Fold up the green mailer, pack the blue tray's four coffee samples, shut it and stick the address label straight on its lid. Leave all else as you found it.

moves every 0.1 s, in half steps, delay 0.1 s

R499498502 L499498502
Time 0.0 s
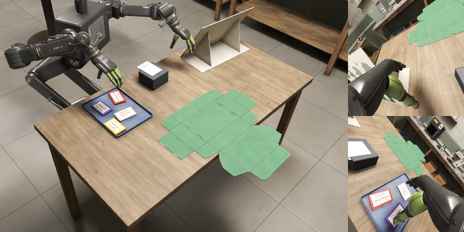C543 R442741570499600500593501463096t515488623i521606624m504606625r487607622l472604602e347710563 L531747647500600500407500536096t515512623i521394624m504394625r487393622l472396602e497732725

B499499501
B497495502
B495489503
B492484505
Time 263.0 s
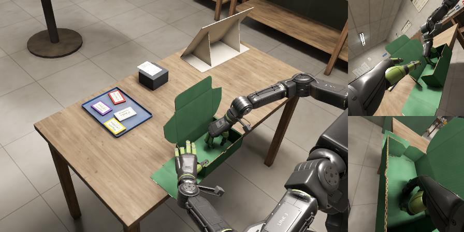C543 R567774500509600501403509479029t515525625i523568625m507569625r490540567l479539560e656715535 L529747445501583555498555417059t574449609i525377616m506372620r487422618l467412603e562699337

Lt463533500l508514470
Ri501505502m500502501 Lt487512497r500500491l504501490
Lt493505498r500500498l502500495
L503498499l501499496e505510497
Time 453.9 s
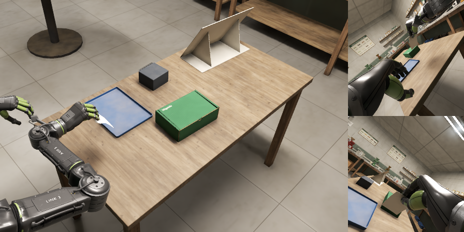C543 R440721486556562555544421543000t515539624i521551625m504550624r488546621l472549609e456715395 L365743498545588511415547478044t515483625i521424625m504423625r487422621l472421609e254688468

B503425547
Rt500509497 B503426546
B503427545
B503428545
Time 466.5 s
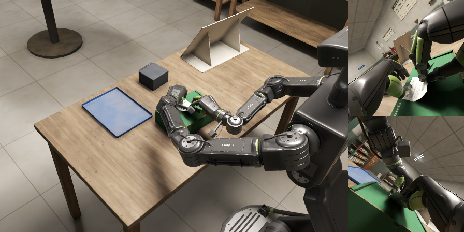C543 R540749534448562559454422542000t516539624i521551626m504550624r488546621l472549609e633727546 L528756551517587547470550419022t515470624i521433626m504433625r487433622l472431609e532714439

Lt499508502
Lt499509502
Rt500506498i500496499m500498499
Rt500502500i500499500m500499500
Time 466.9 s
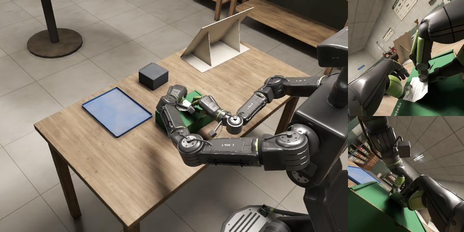C543 R540749534448562559454422542000t516539624i521551626m504550624r488546621l472549609e633728546 L528756551517587547470550419023t515471624i521433626m504433625r487433622l472431609e532714439

Rt500499500i500501500m500501500r500501500l500501500 Lt499510502
Rt500497500i500506501m500504500r500504500l500504500
Rt500495500i500507500m500507500r500507500l499506500
Rt500487500i500513500m500513501r500515501l499516501 Lt498511501
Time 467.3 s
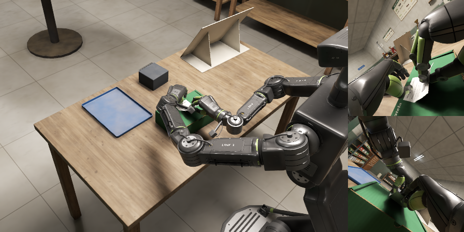C543 R540749534448562559454422542000t515538625i521552626m504551624r488547621l473550609e633728546 L528756551517587547470550419023t515471624i521433626m504433625r487433622l472431609e532714439

R502498501t500487499i500510499m500511501r500512500l500513500
Rt499489499m500508501r500508500
Rt499493499r499507500l501505499 Lt498512501
Rt498496499
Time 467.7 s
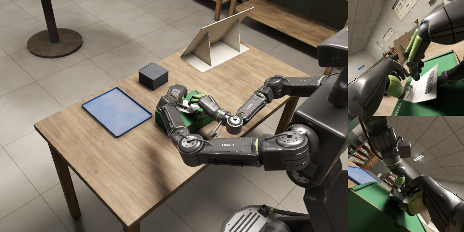C543 R540749534448562559454422542024t516525624i521565626m504564625r488561621l472564610e633728546 L528756551517586547470550419024t515472624i521433626m504433625r487433622l472431609e532714439

Rt498499499
Rr500501500
Rt499502500
Rt499503501 Lt498511502
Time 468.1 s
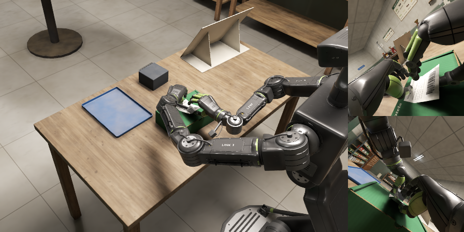C543 R540749534448562559454421542030t515521623i521566625m504566625r487566622l473568609e633728546 L528756551517586547470550419025t515473624i521433626m504433625r487433622l472431609e532714439

R505498497t499503501
R508498494t499503501
R512498489
R516498484t499502500
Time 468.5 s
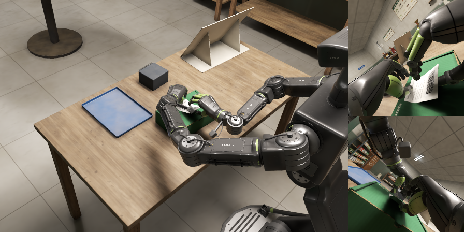C543 R540749534448562559454421542027t515524624i521566625m504566625r487566622l473568609e633728546 L528756551517586547470550419025t515473624i521433626m504433625r487433622l472431609e532714439

R516496482 Lt498511501
R516496482t500502500 Lt497511501
R516498484t501502500 Lt497511501
R519498479
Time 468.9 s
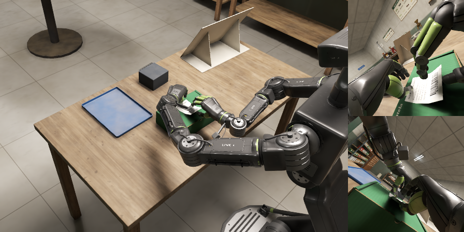C543 R543749530448562559454421542025t514526625i521566625m504566625r487566622l473568609e633729545 L528756551517587547470550419025t515474625i521433626m504433625r487433622l472431609e532714439

R524496476e499502497
R526494489497498497500
R527492513492494493500
R527494548483490486500 Lt497510501
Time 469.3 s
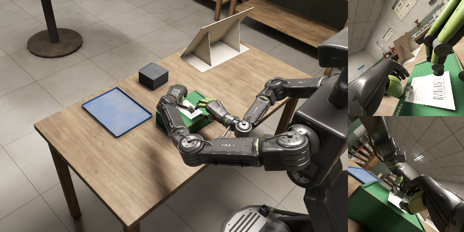C543 R548748526448563558453422542024t515527625i521566625m504566625r487566622l473568609e634730545 L528756551518586547470550419025t515474625i521433626m504433625r487433622l472431609e532714439

R527494575479488481500e568464572
R527492586477486480500e575452574
R526492584477484480500e578452564
R522498572480486483500e569458549
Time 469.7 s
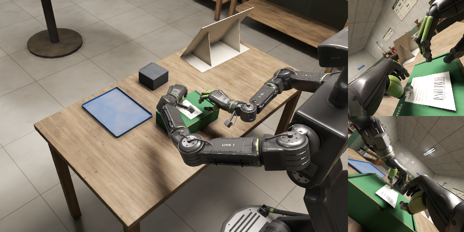C543 R553748537452574546442433547024t515527625i521566625m504566625r487566622l473568609e647723559 L528756551517587547470550419026t515474625i521433626m504433625r487433622l472431609e532714439

R517504553485490489500 Lt496510501
R509514530492496493500
R505520510 Lt496509501
R502526501500500500500
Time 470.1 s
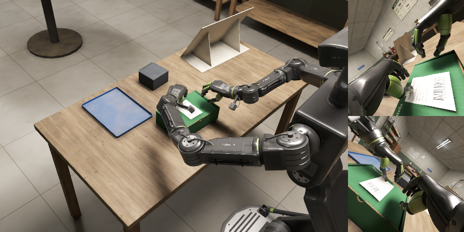C543 R557749550457585531431447549024t515527625i521566625m504566625r487566622l473568609e658717566 L529755551517587547470550419026t515474625i521433626m504433625r487433622l472431609e532714439

R500524500
R501514498
hold
hold
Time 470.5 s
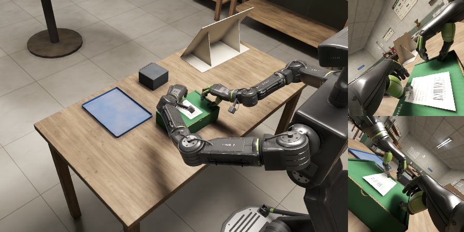C543 R557754550457585531431447549024t515527625i521566625m504566625r487566622l473568609e659719565 L529756551517587547470550419026t515474625i521433626m504433625r487433622l472431609e532714439

hold
Lt496508500
R500498500
R498498499
hold
R500498500 Lt497508501
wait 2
R500502500 L501508498t497507502
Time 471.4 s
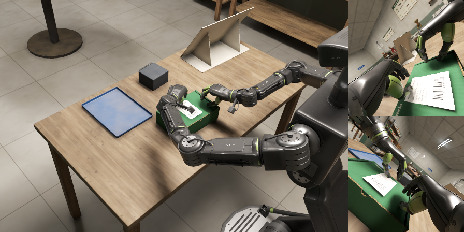C543 R557754550457585531431447549024t515527625i521566625m504566625r487566622l473568609e659719565 L529756551517587547470550419025t515474624i521433626m504433625r487433622l472431609e532714439

R500506500
R503506499 L507508492e496498492
L516508482
L523508474
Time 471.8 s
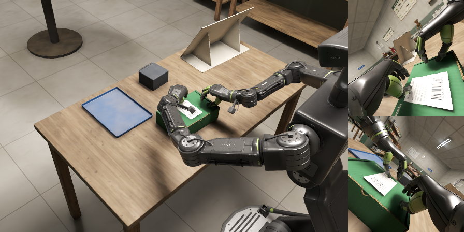C543 R557754550457585531431447549022t515529624i521566625m504566625r487566622l473568609e659720565 L529756551517587547470550419024t513473624i521433626m504433625r487433622l472431609e531714438

R500504500 L527508469t501508501
Rt500497501 L529508469t503508501
L529508469t504509501
Rt500496501 L528508471t505509502
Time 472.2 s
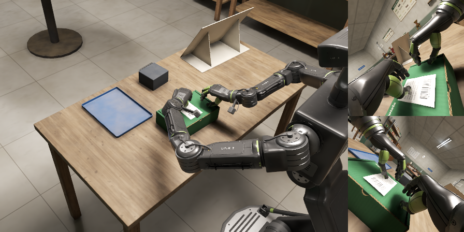C543 R557754550457585531431447549021t515530624i521566625m504566625r487566622l473568609e659720565 L534756545517586547470550419024t511472624i521433626m504433625r487433622l472431609e529713431

L528508471t505509502
Rt500495501 L528506471t505509502
L529508469t505508501e494490473
Rt501494501 L528508471
